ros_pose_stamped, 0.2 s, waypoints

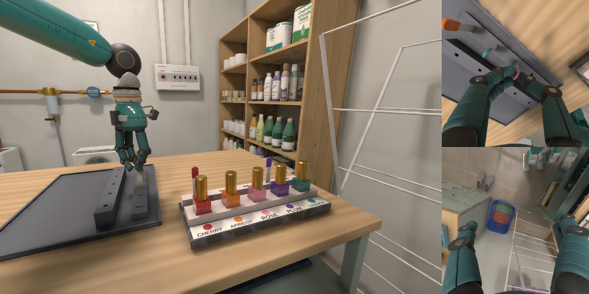R 329 -270 377, 0 0 -100, 0 100 0, 126, tips 0 -75 146, 12 74 147, -12 74 147. L 333 528 84, 0 0 -100, 25 -97 0, 2, tips 0 10 146, 12 -8 147, -12 -9 147. Base. Head 45 14. Camera 174 66 240, 68 69 -25, 71 -70 0
right_pose: {position: {x: 0.3292, y: -0.2699, z: 0.3768}, orientation: {x: 0.001, y: -1.000, z: 0.000, w: 0.001}}
right_gripper: {position: 0.1261}
right_thumb: {thumb_x: 0.0000, thumb_y: -0.0749, thumb_z: 0.1456}
right_index: {index_x: 0.0115, index_y: 0.0737, index_z: 0.1467}
right_middle: {middle_x: -0.0115, middle_y: 0.0737, middle_z: 0.1467}
left_pose: {position: {x: 0.3328, y: 0.5278, z: 0.0841}, orientation: {x: -0.992, y: -0.124, z: -0.003, w: 0.001}}
left_gripper: {position: 0.0016}
left_thumb: {thumb_x: 0.0000, thumb_y: 0.0098, thumb_z: 0.1459}
left_index: {index_x: 0.0115, index_y: -0.0083, index_z: 0.1470}
left_middle: {middle_x: -0.0115, middle_y: -0.0095, middle_z: 0.1469}
base: {forward: 0.0000, left: 0.0000, turn_left: 0.000}
head: {pan: 0.792, tilt: 0.250}

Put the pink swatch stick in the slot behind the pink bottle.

right_pose: {position: {x: 0.3291, y: -0.2690, z: 0.3776}, orientation: {x: 0.000, y: -1.000, z: -0.002, w: -0.001}}
right_index: {index_x: 0.0115, index_y: 0.0736, index_z: 0.1468}
right_middle: {middle_x: -0.0115, middle_y: 0.0736, middle_z: 0.1468}
left_pose: {position: {x: 0.3328, y: 0.5278, z: 0.0921}, orientation: {x: -0.992, y: -0.124, z: -0.003, w: 0.002}}
left_gripper: {position: 0.0000}
left_thumb: {thumb_x: 0.0000, thumb_y: 0.0021, thumb_z: 0.1428}
left_index: {index_x: 0.0115, index_y: -0.0011, index_z: 0.1440}
left_middle: {middle_x: -0.0115, middle_y: -0.0030, middle_z: 0.1445}
base: {forward: 0.0002, left: -0.0002, turn_left: 0.001}
head: {pan: 0.790, tilt: 0.250}
